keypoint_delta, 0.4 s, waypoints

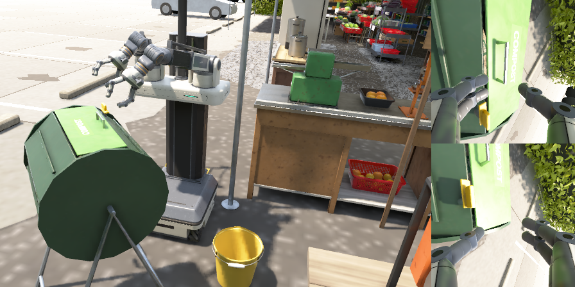R -485 406 1491, -55 63 -54, -54 -77 -34, 56, tips 0 -37 145, 12 36 147, -12 36 147. L -387 446 1333, -60 71 -37, -61 -71 -36, 44, tips 0 31 145, 12 -30 147, -12 -29 146. Camera 1570, 2 42 91, 100 -6 0

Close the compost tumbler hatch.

R501494501503504501498497498t500500500i500500500m500500500 L519480511504506504499499501t500501500i500500500m500500500
